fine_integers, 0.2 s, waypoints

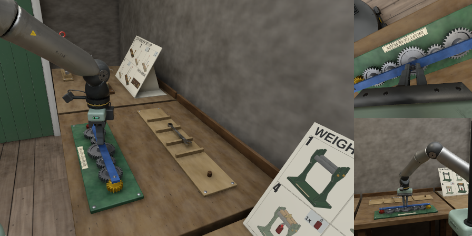R 373 452 67, 0 0 -100, 30 95 0, 12. Base. Camera 267 -260 496, 43 79 -44, 89 -44 7
37322,45245,6693,-4840,-30994,-56,1199,0,0,0

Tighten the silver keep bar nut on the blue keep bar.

37295,45276,6788,-11564,-29170,-70,805,5,68,0
